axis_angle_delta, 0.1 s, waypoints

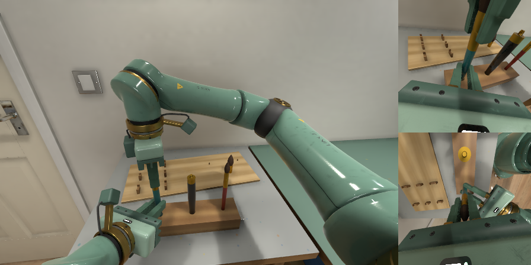R 498 -152 987, 1 1 -100, -94 34 -1, 16. L 496 -148 903, 51 -79 -35, -84 -54 1, 14. Base. Head -38 27. Camera 206 -56 1255, 70 -55 -46, -61 -79 0

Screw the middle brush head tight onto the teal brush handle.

right position: 0.1 -0.1 -0.1; rotation: -0.19 -0.31 0.93 1.1; gripper: 0.9
left position: 0.0 0.0 0.0; rotation: 0.77 -0.17 -0.62 0.7; gripper: 0.1
base: 0.0 0.0 0.0
head: 1.0 0.2
